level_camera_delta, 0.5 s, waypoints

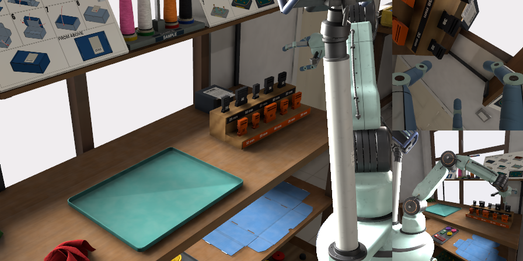R 384 622 1848, -60 49 63, -36 -87 34, 109, tips 0 -63 147, 54 31 147, -54 31 147. Base. Camera 879, 0 46 89, 100 1 0

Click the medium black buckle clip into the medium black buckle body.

done
